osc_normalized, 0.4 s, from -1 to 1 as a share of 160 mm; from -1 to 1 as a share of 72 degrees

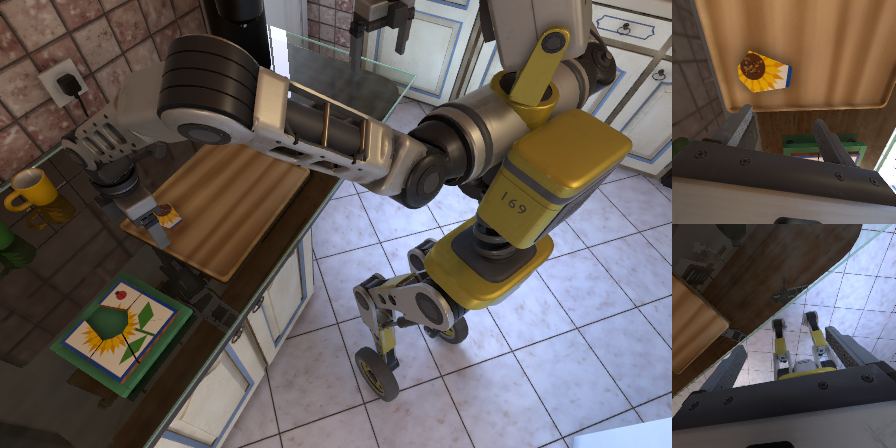R 340 31 1128, 0 0 -100, 0 -100 0, 110. L 335 577 962, -1 1 -100, -98 -21 0, 85. Base. Camera -190 540 1551, 45 -36 -82, -59 -81 3

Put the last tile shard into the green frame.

[0.000, 0.000, 0.000, 0.000, 0.000, 0.000, -1.00, 0.248, -0.185, -0.078, -0.002, 0.002, 0.056, -0.60, 0.000, 0.000, 0.000]
